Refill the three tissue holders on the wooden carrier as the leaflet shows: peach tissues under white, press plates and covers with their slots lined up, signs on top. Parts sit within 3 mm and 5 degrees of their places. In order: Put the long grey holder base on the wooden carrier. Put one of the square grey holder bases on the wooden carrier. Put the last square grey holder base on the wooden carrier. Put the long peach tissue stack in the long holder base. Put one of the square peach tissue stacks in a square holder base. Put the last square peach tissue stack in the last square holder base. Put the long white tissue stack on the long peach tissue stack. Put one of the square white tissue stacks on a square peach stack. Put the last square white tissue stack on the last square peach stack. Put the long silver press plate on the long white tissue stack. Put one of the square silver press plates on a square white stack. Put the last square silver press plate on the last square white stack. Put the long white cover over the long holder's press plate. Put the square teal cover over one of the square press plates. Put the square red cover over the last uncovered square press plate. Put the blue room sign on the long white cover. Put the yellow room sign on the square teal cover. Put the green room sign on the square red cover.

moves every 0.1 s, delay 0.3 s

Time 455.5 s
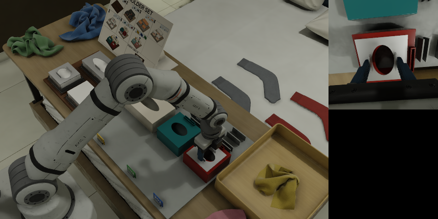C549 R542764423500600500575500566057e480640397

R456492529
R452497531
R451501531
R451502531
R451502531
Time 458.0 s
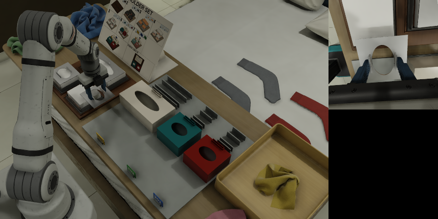C549 R431760497501600500575499566057e422632434

R483511510
R493509504
hold
hold
hold
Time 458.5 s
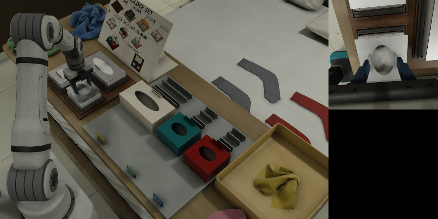C549 R416764508501600500575500566057e413639442

R501504499
R500509499
R500511499
R500508500500500500514
R500505500
hold
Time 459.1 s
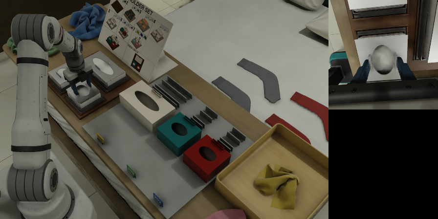C549 R416766508501600500575500566057e413640443

R500500500
hold
hold
hold
hold
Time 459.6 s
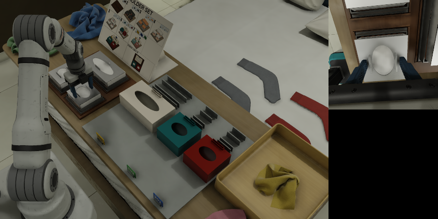C549 R416769508501600500575500566071e413642444

R500490500
R503481499500500500485
R516476494
R531478488
R545484484
R550490482
R552495481
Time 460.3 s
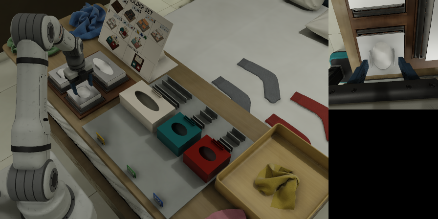C549 R418763507501600500575499566062e414638441

R553496481
R553495481
R553495481
R552495480
R552495481
